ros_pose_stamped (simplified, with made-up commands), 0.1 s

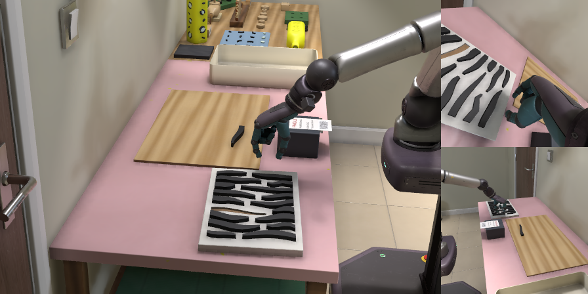R 475 302 69, 0 0 -100, 100 -2 0, 20, tips 15 23 124, 15 71 126, 7 43 74, -10 41 66, -21 40 59. Base. Camera 428 1778 774, 10 -90 -42, -99 -12 2
pose: {position: {x: 0.4747, y: 0.3018, z: 0.0693}, orientation: {x: -0.715, y: -0.700, z: 0.000, w: 0.000}}
gripper: {position: 0.0196}
thumb: {thumb_x: 0.0152, thumb_y: 0.0227, thumb_z: 0.1241}
index: {index_x: 0.0154, index_y: 0.0713, index_z: 0.1256}
middle: {middle_x: 0.0065, middle_y: 0.0434, middle_z: 0.0741}
ring: {ring_x: -0.0097, ring_y: 0.0407, ring_z: 0.0655}
little: {little_x: -0.0211, little_y: 0.0395, little_z: 0.0591}
base: {forward: 0.0000, left: 0.0000, turn_left: 0.000}

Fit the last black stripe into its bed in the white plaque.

pose: {position: {x: 0.5022, y: 0.2372, z: 0.0816}, orientation: {x: -0.736, y: -0.677, z: 0.001, w: 0.000}}
gripper: {position: 0.0197}
thumb: {thumb_x: 0.0155, thumb_y: 0.0223, thumb_z: 0.1241}
index: {index_x: 0.0154, index_y: 0.0702, index_z: 0.1256}
middle: {middle_x: 0.0065, middle_y: 0.0432, middle_z: 0.0735}
ring: {ring_x: -0.0097, ring_y: 0.0407, ring_z: 0.0650}
little: {little_x: -0.0208, little_y: 0.0396, little_z: 0.0593}
base: {forward: -0.0001, left: -0.0001, turn_left: 0.000}
